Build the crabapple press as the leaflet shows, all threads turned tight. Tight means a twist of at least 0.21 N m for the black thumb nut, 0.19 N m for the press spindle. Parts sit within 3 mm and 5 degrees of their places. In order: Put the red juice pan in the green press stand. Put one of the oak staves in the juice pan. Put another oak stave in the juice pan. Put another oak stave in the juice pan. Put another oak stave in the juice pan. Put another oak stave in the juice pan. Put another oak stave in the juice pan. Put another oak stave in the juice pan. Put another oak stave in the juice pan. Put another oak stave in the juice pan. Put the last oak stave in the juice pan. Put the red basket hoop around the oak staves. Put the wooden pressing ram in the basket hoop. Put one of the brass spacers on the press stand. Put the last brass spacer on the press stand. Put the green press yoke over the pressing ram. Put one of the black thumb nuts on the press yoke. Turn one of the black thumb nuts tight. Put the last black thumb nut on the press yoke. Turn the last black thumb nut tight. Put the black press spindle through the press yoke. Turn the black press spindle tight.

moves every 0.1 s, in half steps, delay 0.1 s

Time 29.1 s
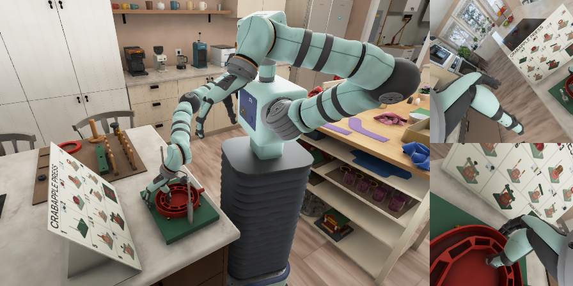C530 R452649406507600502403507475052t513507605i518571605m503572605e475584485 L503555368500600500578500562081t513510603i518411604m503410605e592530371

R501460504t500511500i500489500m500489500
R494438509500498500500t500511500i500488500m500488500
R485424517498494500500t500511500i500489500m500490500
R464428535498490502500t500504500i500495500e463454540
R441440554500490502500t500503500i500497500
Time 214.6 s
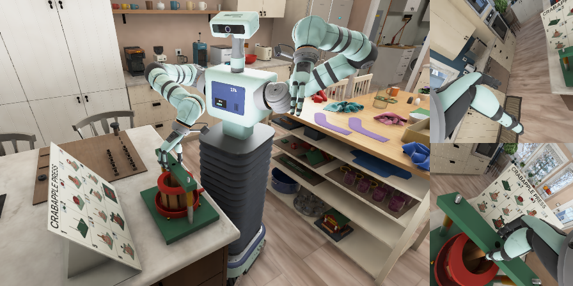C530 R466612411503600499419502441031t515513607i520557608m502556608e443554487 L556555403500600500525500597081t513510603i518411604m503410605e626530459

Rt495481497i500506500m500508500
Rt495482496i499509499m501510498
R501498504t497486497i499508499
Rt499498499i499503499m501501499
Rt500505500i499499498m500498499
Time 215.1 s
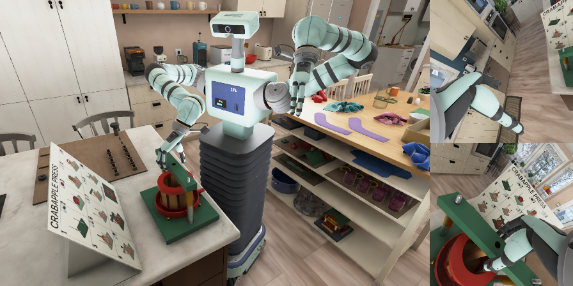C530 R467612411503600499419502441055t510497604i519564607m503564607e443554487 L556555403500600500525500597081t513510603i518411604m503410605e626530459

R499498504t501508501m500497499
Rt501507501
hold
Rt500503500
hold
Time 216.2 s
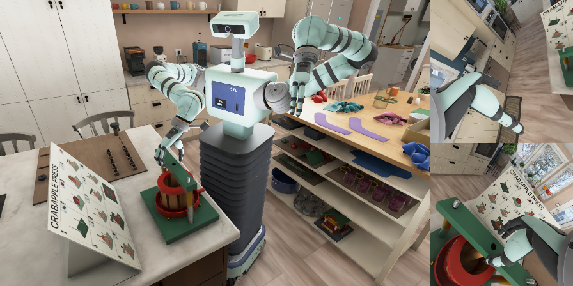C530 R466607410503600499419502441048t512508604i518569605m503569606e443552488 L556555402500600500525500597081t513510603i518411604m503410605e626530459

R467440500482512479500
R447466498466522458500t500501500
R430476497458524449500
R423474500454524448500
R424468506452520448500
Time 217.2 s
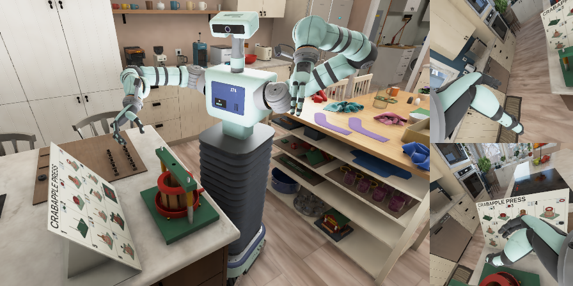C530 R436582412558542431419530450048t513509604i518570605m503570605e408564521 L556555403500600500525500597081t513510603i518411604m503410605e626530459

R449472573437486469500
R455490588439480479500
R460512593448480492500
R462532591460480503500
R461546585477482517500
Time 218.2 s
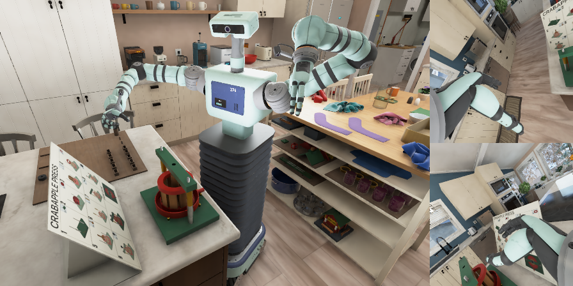C530 R412591452580513442442492419048t513509604i518570605m503570605e401568566 L556555403500600500525500597081t513510603i518411604m503410605e626530459

R442532568531488565500
R443526564533490567500
R444520559533492569500
R448512557535492569500
R458506549537490566500
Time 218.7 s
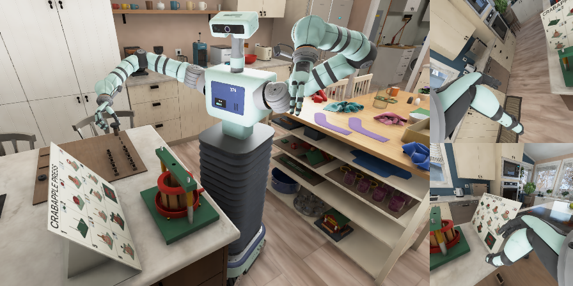C530 R395602471559570460457485411048t513509604i518570605m503570605e406553572 L555555403500600500525500597081t513510603i518411604m503410605e626530459

R467504539538488564500
R471500532535488558500
R477498527532488551500
R483498519524490540500
R488498514517494527500
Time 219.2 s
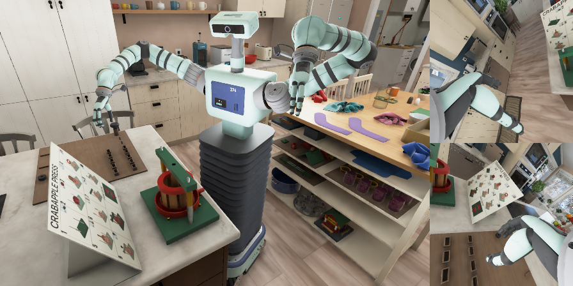C530 R383605482513599492472496404048t513509604i518570605m503570605e410542573 L556555403500600500525500597081t513510603i518411604m503410605e626530459

R494496509509498515500
hold
R502498502
hold
hold
hold
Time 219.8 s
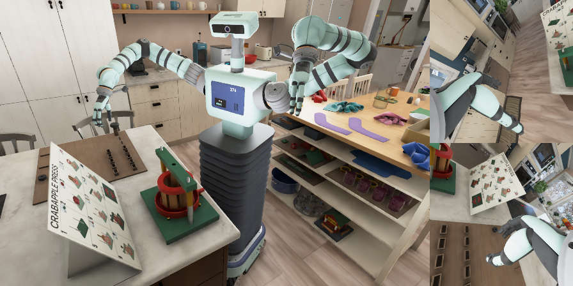C530 R381606484500600500475500403048t513509604i518570605m503570605e410540573 L555555403500600500525500597081t513510603i518411604m503410605e626530459

R504496501
R506498499
hold
R502496502
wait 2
B500500503
B499499512
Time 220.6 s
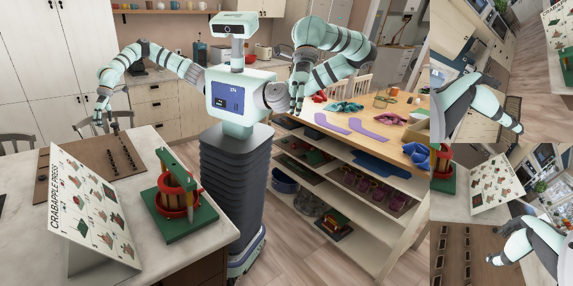C530 R382606484500600500475500403048t513509604i518570605m503570605e410540572 L556555403500600500525500597081t513510603i518411604m503410605e626530459

B498497525
B496495538
B495494549
B495494558
B495493566
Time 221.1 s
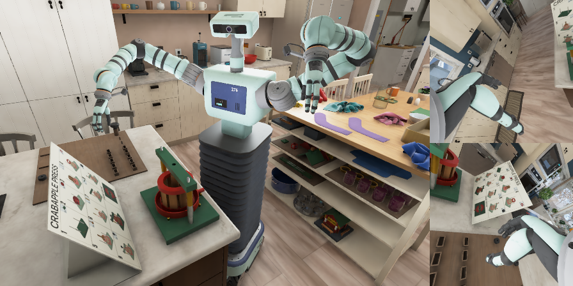C530 R387606470500600500486500401048t513509604i518570605m503570605e405540562 L568555409500600500514500599081t513510603i518411604m503410605e632530472

B494492572
B493492575
B493492575
B494491573
B494492568
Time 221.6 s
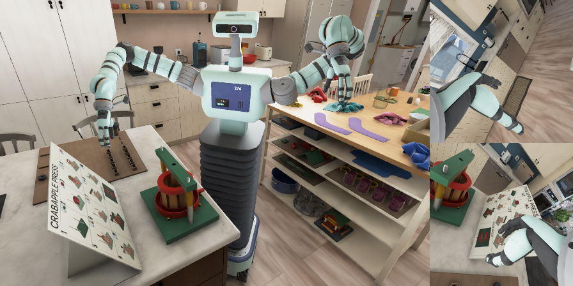C530 R405606439500600500513500401048t513509604i518570605m503570605e398540532 L597555429500600500487500599081t513510603i518411604m503410605e641530507

B494493561
B495494553
B497495542
B498497530
B498498518
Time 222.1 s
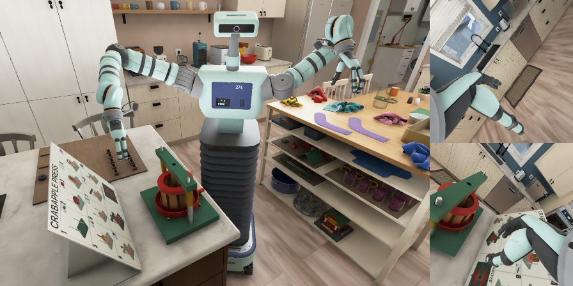C530 R425605419500600500534500406048t513509604i518570605m503570605e399540508 L614555451500600500465500594081t513510603i518411604m503410605e640530536

hold
hold
hold
hold
R483492507
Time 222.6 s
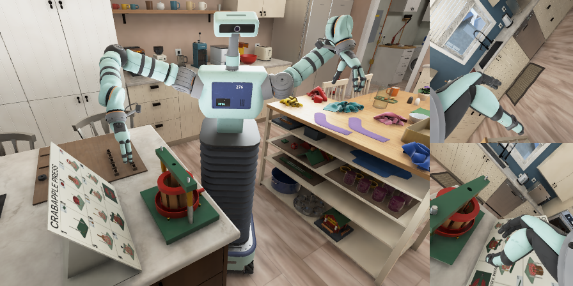C530 R428606416500600500537500407048t513509604i518570605m503570605e399540504 L617555454500600500462500593081t513510603i518411604m503410605e640530541

R462486515e483518528
R439480524500498500500
R420476529
R406474532500498500500
R401472535
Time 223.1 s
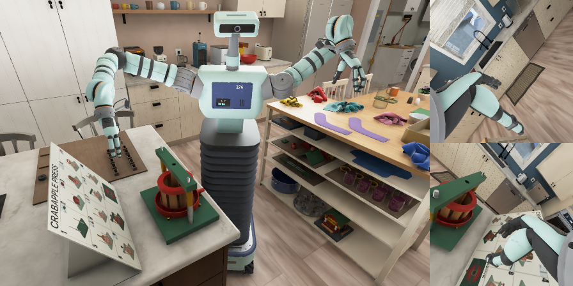C530 R416602420500600500538500407048t513509604i518570605m503570605e395544512 L617555454500600500462500593081t513510603i518411604m503410605e640530541

R399470535500498500500
R398468533
R400470533500498502500
R401470535500496502500
R399472535
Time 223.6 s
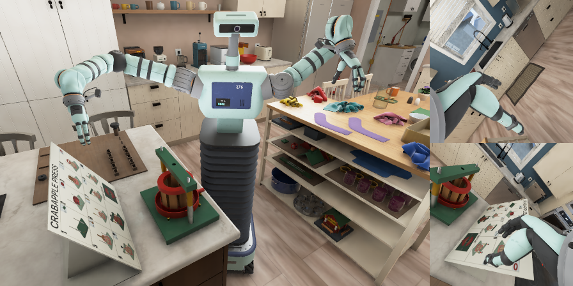C530 R391595428501600500539499408048t513509604i518570605m503570605e392548521 L616555454500600500462500593081t513510603i518411604m503410605e640530540

R398476533500498502500
R404504532500496502500
R416536528500496502500
R443570519
R473594509500498502500
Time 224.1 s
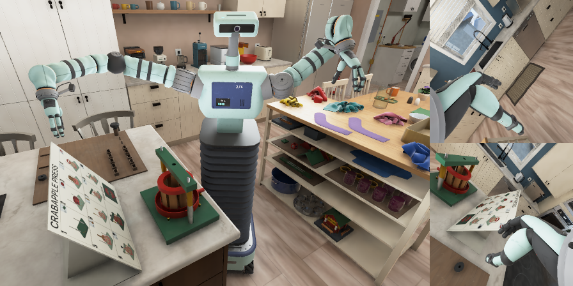C530 R361595438501600499543499410048t513509604i518570605m503570605e392549515 L616555454500600500462500593081t513510603i518411604m503410605e640530540

R491604504500496502500
R498606502
R502606502500498502500
R502604502
R503596504500498500500
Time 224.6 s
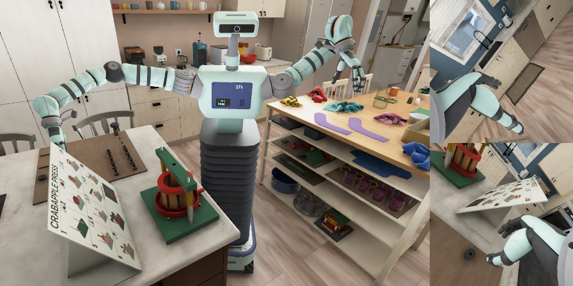C530 R358621439500600500545500411048t513509604i518570605m503570605e392558509 L616555454500600500462500593081t513510603i518411604m503410605e640530540

R502584502
R500564502
R500542502
R502518502
hold
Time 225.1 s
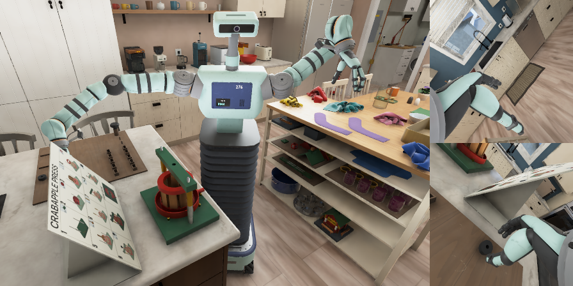C530 R357646439501600500546500411048t513509604i518570605m503570605e392570503 L616555454500600500462500593081t513510603i518411604m503410605e640530540

hold
hold
hold
hold
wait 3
R502504502500498502500
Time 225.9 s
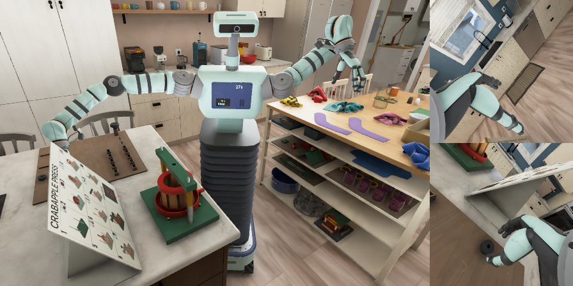C530 R358646439500600500546500411048t513509604i518570605m503570605e392570502 L616555454500600500462500593081t513510603i518411604m503410605e640530540

R504516501
R504526501
R504530501
R502526502
R502520502
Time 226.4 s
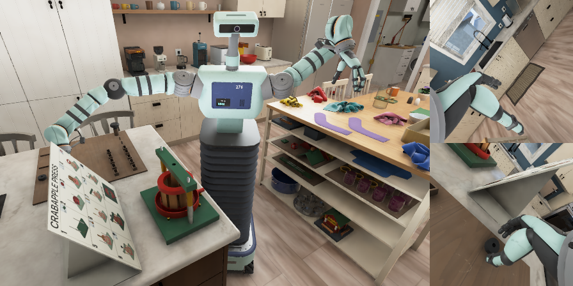C530 R358651439500600500547500412048t513509604i518570605m503570605e392574501 L616555454500600500462500593081t513510603i518411604m503410605e640530540

R500508502
hold
hold
Rt501506500i500493500m500494500
Rt501514501i501494502m500493502
Ri501494501m500493501
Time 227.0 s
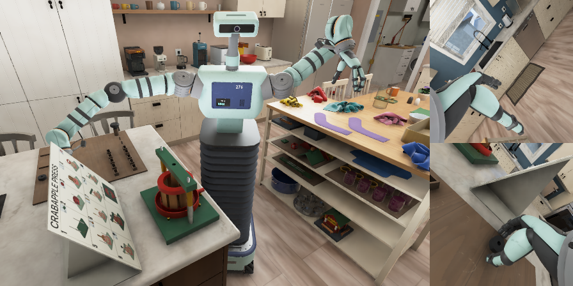C530 R358655439500600500547500412046t513510604i518569605m503569605e393577500 L616555454500600500462500593081t513510603i518411604m503410605e640530540

Rt501513500i501494500m500492500
Rt502514499i500491500m500491499
Rt502515498i500492500m500491499
Rt501518496i500492500m500491499
Rt500520495i499489498m500490497
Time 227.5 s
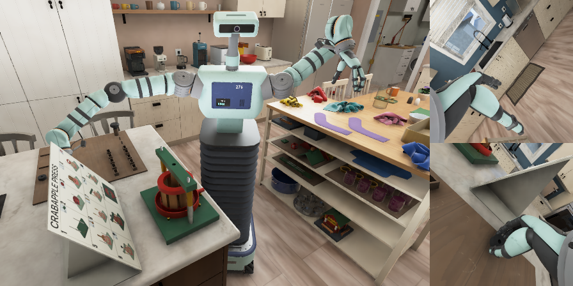C530 R358655439500600500547500412025t514523606i519561607m503560607e393577500 L616555454500600500462500593081t513510603i518411604m503410605e640530540

Rt499520495m500490497
Rt498520494m501491497
Rt497520494
Rt497520494i499490498
R500494502
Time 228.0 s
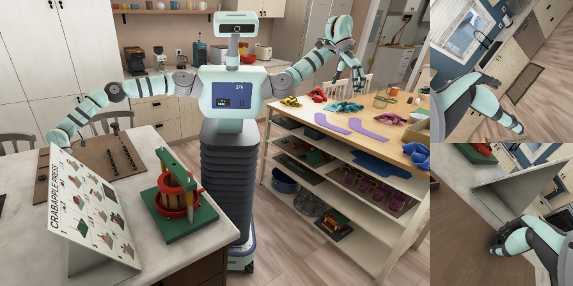C530 R358655439500600500547500412023t513525606i520561607m502560607e393577500 L616555454500600500462500593081t513510603i518411604m503410605e640530540

R502480502500498500500e500486498
R505464503500492500500e502472500
R514444508500476500500
R527430513500458500500
R551428523500450500500
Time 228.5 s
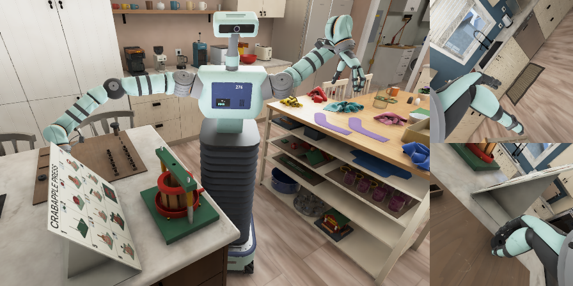C530 R359648439499600500554501416023t509525606i520560607m502561607e393572500 L616555454500600500462500593081t513510603i518411604m503410605e640530540

R569430532500450498500
R580436536500456498500
R584442537502460498500
R589448538502460500500
R592452536502458500500
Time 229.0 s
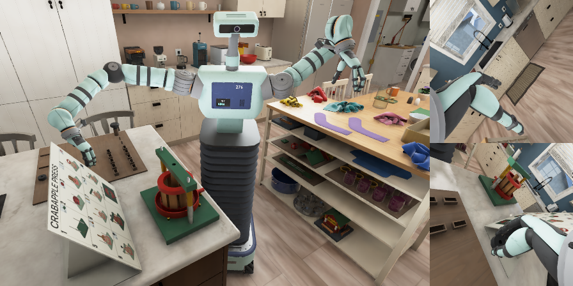C530 R377631447499600500584500446023t509525606i520560607m503561607e391557512 L616555454500600500462500593081t513510603i518411604m503410605e640530541

R593452529502456498500
R593452521500454498500
R596452513500452498500
R596450502502450498500
R596450490502450498500
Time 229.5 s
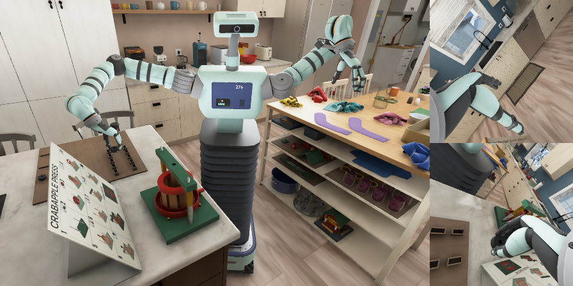C530 R402619454499600499599501485023t509525606i520560607m503561607e391552522 L616555454500600500462500593081t513510603i518411604m503410605e640530540

R594450482502452500500
R593452472502454500500e518478435
R589454465500456498500e526474424
R586454457500460498500
R583456456500466500500
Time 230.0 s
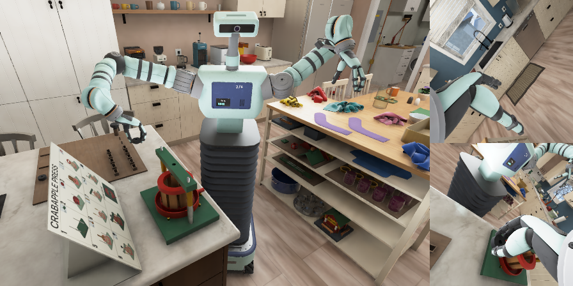C530 R427607447499600500596501529023t509525606i520560607m503561607e395547507 L616555454500600500462500593081t513510603i518411604m503410605e640530540

R585460454500464500500
R583466454500460498500
R568480463500456498500
R550494474500456500500
R526510487500468500500
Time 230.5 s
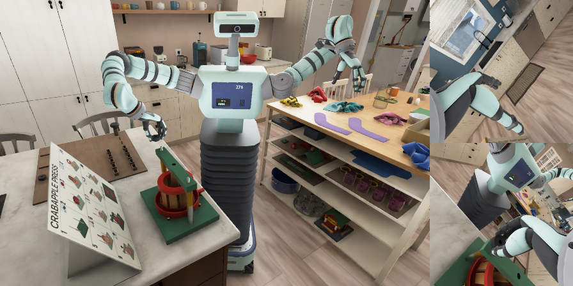C530 R447598436500600500581500559023t509525606i520560607m503561607e408543485 L617555454500600500462500593081t513510603i518411604m503410605e640530541

R508516499498482500500
R499512504498492498500
hold
R496498503
hold
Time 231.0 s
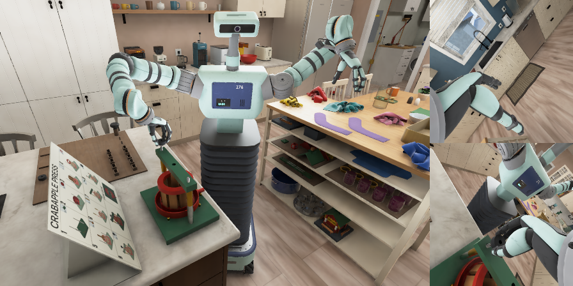C530 R452601433500600500566500575023t509525606i520560607m503561607e412544479 L617555454500600500462500593081t513510603i518411604m503410605e640530541

hold
R498504502500500502500
R497512505
R497516505500502502500
R497514505
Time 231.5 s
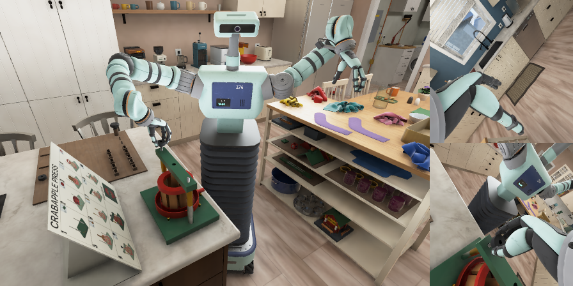C530 R452602433499600500566500575023t509525606i520560607m503561607e412545479 L617555454500600500462500593081t513510603i518411604m503410605e640530541

R498514502
R498514502
R500506502
hold
hold
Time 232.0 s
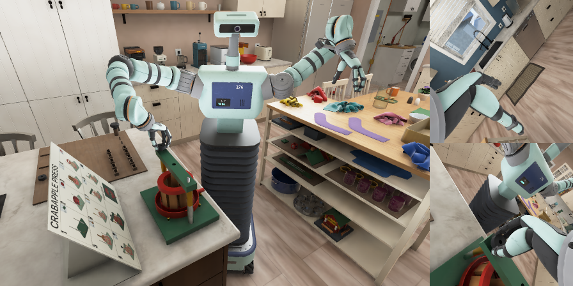C530 R452606433499600500567501574023t508525606i520560607m503561607e412546479 L617555454500600500462500593081t513510603i518411604m503410605e640530541

R498500502500536500500
R499500504500574500500e460502546
R499500506500588500500
R499500506500590500500
R501500504500590500500
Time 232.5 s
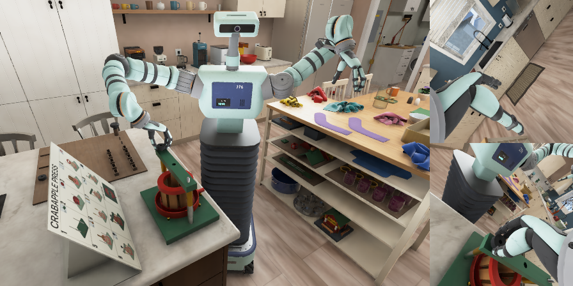C530 R452606434498600501592501539023t508525606i520560607m503561607e405546487 L617555454500600500462500593081t513510603i518411604m503410605e640530541

R501500504500590500500
R501500504500588500500
R503500504500588500500
R501502504498590500500
R502500502498584500500e495484538
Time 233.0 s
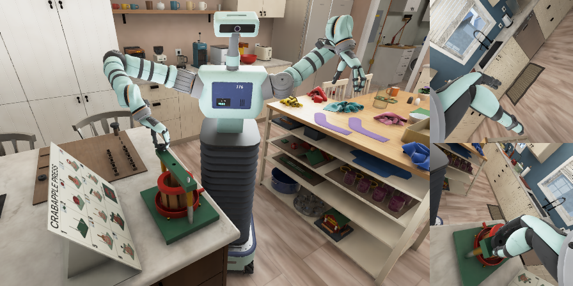C530 R452606435499600502587502450022t507525606i520560607m503561607e397546503 L617555454500600500462500593081t513510603i518411604m503410605e640530540

R502500502500552498500
R500500500500518498500
hold
hold
Rt501502499i500505500m500505500
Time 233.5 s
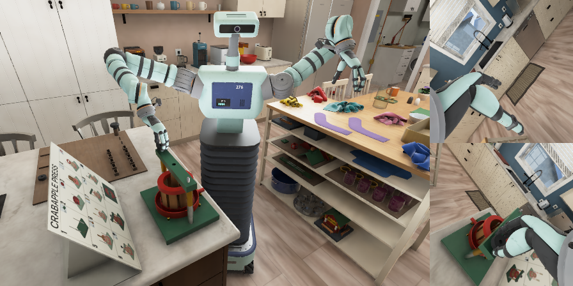C530 R453606435501600501567501426022t507525606i520560607m503561607e396544509 L617555454500600500462500593081t513510603i518411604m503410605e640530540

Rt499490499i501509500m500509500
Rt500490499i501510500
Rt500489499i501506500m500506500
Rt500493499i499500499m500500499
Rt500500499i498498499
Rt501504500i497498499m501498499
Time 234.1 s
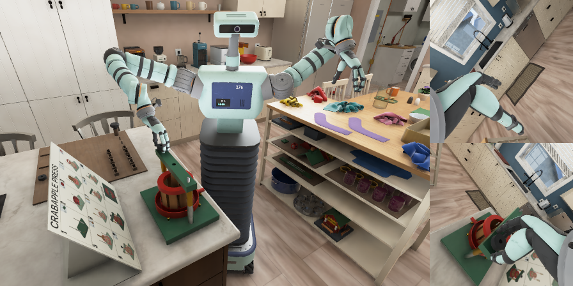C530 R453607434500600501567501426042t506514604i521569607m503570607e396544509 L617555454500600500462500593081t513510603i518411604m503410605e640530540

Rt501505500i498499499m501499499
Rt501504500
hold
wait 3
R499498504
hold
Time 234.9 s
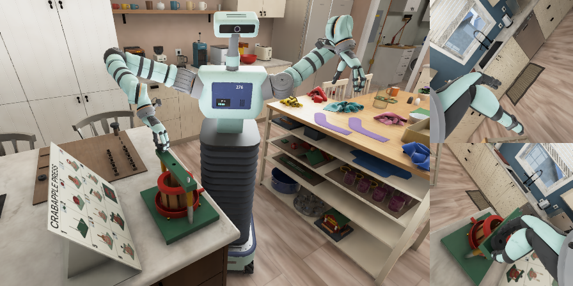C530 R453607435500600501567501426035t507519604i518566605m504567606e396544509 L617555454500600500462500593081t513510603i518411604m503410605e640530540

hold
hold
R498498502500460500500t505493501m500499500
R498498500500420500500
R497498496500402498500t505494500
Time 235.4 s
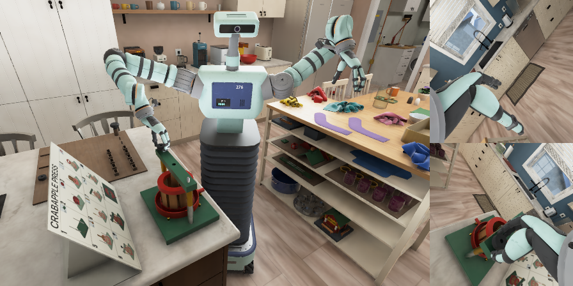C530 R452607435499600502581502441037t509517605i518566605m504567606e396544508 L617555454500600500462500593081t513510603i518411604m503410605e640530540

R499496494498394498500
R501496496498390498500
R504498499498388498500
R504498501498390500500e554496419
R504496501498390500500
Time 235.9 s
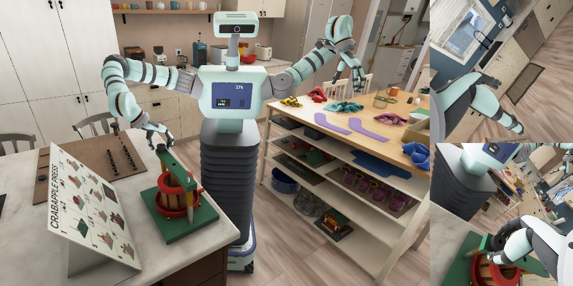C530 R452607434501600500593499537041t513512604i518566605m504567606e403547489 L616555454500600500462500593081t513510603i518411604m503410605e640530540

R502496502498388500500
R500498502498388502500
R500498502498390502500
R499498504498390502500e567464465
R497498505498388502500
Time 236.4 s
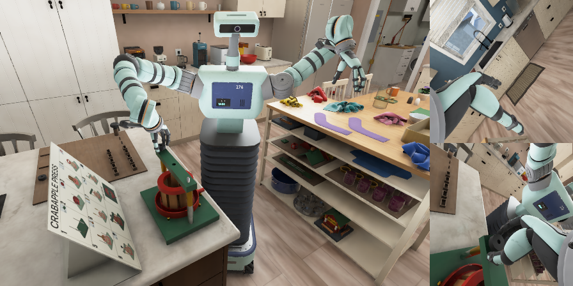C530 R453607434502600500516499599041t513512604i518566605m504567606e420544473 L617555454500600500462500593081t513510603i518411604m503410605e640530541

R496496503498388502500
R496496503496390503500
R494496503498390502500
R494498503498390502500
R496498503498390500500
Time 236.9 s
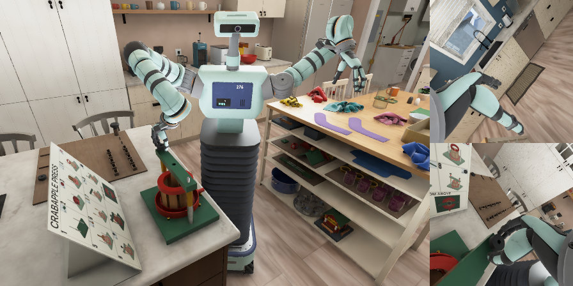C530 R453607434500600500422500563041t513512604i518566605m504567606e431533471 L617555454500600500462500593081t513510603i518411604m503410605e640530541

R496496503500392500500
R496496503500392500500
R496498501500392500500
R498498502500392498500
R498498502500392498500
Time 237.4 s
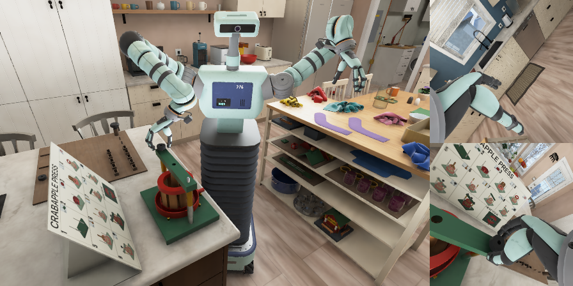C530 R453607434500600500403500474041t513512604i518566605m504567606e426526480 L617555454499600500462500593081t513510603i518411604m503410605e640530541

R496498503500392498500
R496498503500392498500
R498498500500392498500e415554579
R498498500500392498500e423566576
R496498503500394498500
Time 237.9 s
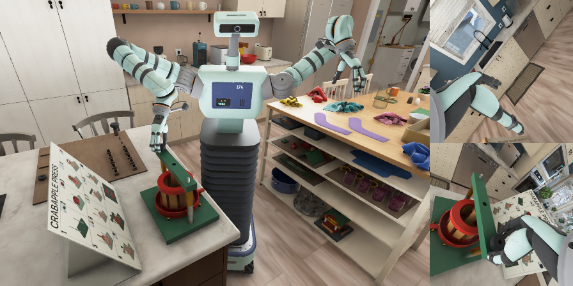C530 R453607434499600501484501401041t513512604i518566605m504567606e405533499 L617555454499600500462500593081t513510603i518411604m503410605e640530540

R496496501500424498500
R498496498
R500498498500494498500
hold
hold
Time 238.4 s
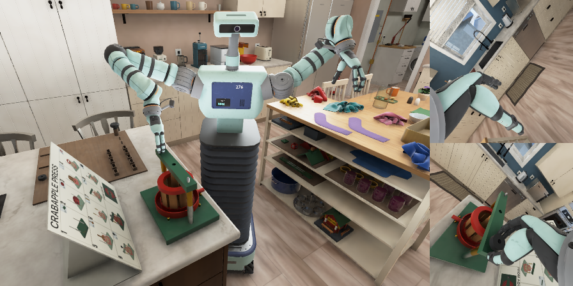C530 R452607434500600500529500404041t513512604i518566605m504567606e398540508 L617555454500600500462500593081t513510603i518411604m503410605e640530540

R498496502t500502500i500499500m500498500
Rt500505500i500495500m500494500
Rt500505500
Rt500504500i500495500m500494500
Rt500504500i500495500m500495500
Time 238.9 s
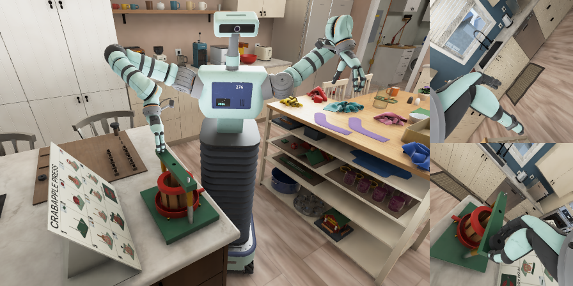C530 R452607434500600500528500404033t513516604i518562605m504561606e398540508 L616555454500600500462500593081t513510603i518411604m503410605e640530540

Ri500495500
Rt500504500
Rt500501500m500498499
Rt501520494i499486496m500492497
Rt504535485i499476491m500487495
R501498504500502500500t504538481i499473488m500487494
